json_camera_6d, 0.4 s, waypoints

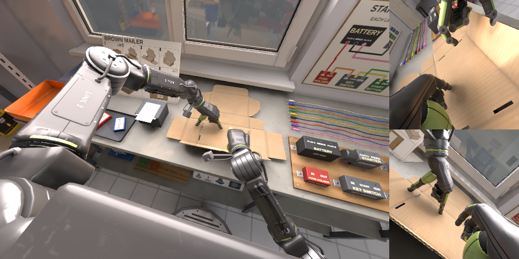R 142 59 610, 5 31 95, 12 -94 31, 44, tips 14 6 118, 15 86 119, 6 44 74, -10 40 66, -22 39 59. L 71 -18 727, 0 57 82, -98 -14 10, 73, tips 15 13 123, 14 -106 123, 6 -44 74, -10 -40 66, -22 -39 60. Base. Head 16 54. Camera 595, 0 -58 -81
{"right": {"position": [0.142, 0.059, 0.610], "rotation": [-0.991, -0.102, 0.081, 0.123, -0.944, 0.306], "gripper": 0.044, "thumb": [0.014, 0.006, 0.118], "index": [0.015, 0.086, 0.119], "middle": [0.006, 0.044, 0.074], "ring": [-0.010, 0.040, 0.066], "little": [-0.022, 0.039, 0.059]}, "left": {"position": [0.071, -0.018, 0.727], "rotation": [-0.175, 0.807, -0.565, -0.985, -0.144, 0.099], "gripper": 0.073, "thumb": [0.015, 0.013, 0.123], "index": [0.014, -0.106, 0.123], "middle": [0.006, -0.044, 0.074], "ring": [-0.010, -0.040, 0.066], "little": [-0.022, -0.039, 0.060]}, "base": [0.000, 0.000, 0.000], "head": [0.280, 0.947]}

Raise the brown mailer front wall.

{"right": {"position": [0.156, 0.029, 0.628], "rotation": [-0.967, -0.199, 0.158, 0.244, -0.901, 0.360], "gripper": 0.039, "thumb": [0.015, 0.011, 0.117], "index": [0.015, 0.086, 0.119], "middle": [0.006, 0.044, 0.075], "ring": [-0.010, 0.040, 0.066], "little": [-0.022, 0.039, 0.060]}, "left": {"position": [0.070, -0.010, 0.735], "rotation": [-0.186, 0.801, -0.569, -0.983, -0.146, 0.115], "gripper": 0.060, "thumb": [0.012, 0.007, 0.124], "index": [0.017, -0.110, 0.122], "middle": [0.006, -0.044, 0.074], "ring": [-0.010, -0.040, 0.067], "little": [-0.021, -0.040, 0.060]}, "base": [0.000, 0.000, 0.000], "head": [0.279, 0.947]}
